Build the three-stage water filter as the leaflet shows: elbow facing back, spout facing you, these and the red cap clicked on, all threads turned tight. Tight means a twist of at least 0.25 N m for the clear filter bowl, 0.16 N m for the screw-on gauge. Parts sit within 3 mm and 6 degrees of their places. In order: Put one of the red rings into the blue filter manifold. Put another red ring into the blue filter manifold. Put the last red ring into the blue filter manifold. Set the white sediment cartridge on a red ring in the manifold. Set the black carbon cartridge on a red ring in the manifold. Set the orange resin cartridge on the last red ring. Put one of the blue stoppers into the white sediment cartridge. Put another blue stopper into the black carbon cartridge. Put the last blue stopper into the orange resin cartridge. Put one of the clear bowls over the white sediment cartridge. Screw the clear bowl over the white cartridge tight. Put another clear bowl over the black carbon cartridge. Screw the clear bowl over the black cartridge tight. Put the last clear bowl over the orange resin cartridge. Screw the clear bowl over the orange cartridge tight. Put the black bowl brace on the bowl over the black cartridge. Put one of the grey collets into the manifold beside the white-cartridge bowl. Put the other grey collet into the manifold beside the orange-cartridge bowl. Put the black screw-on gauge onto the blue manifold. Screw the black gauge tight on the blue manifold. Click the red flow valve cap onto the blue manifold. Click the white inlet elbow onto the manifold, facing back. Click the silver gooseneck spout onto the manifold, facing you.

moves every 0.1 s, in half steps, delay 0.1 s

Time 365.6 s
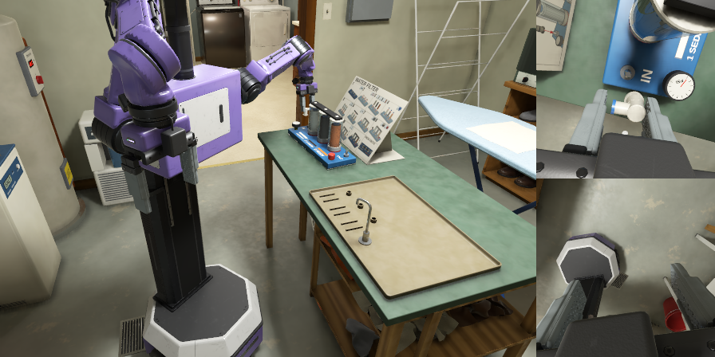C530 R462582376500600500446500416094e430519448 L545654674508598481409500458040e522567604

R504502499 L521500471500510500500 B515500521
R500502498 L524500468500510500500e504532507 B515500520
R497502496 L524500468500510500500 B513500519
R496500499 L527502472500510500500 B511500517
R495498503500502500500 L528504476500510500500 B509500514
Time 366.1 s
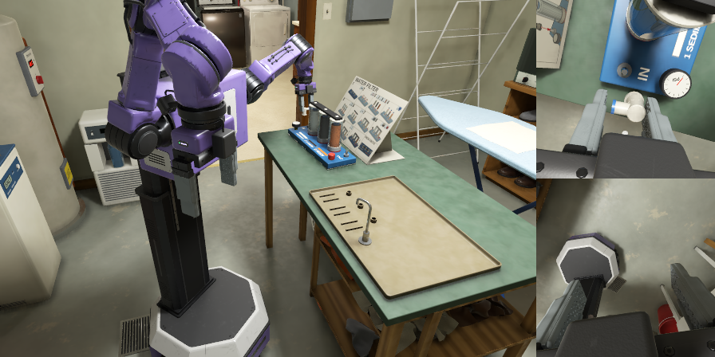C530 R478582374500600500452500412094e440519446 L545654674508598482409500458040e524567605

R491496506 L531508481498508498500 B507500511
R489496506500504500500 L532510485498508500500 B504500507
R487496505 L530508490500506500500
R484496501500504500500 L527504492
R483498495e501500504 L522500489502504498500
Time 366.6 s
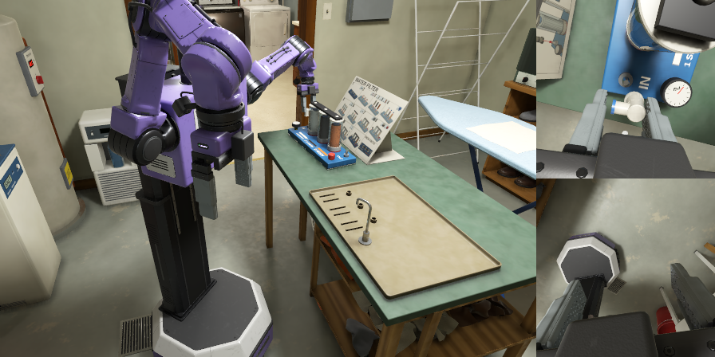C530 R483582374500600500454500411094e444519448 L548655671508598481408500461040e524569606

R486502491 L516496488
R490502492500502500500 L510496490
R495502497
hold
hold
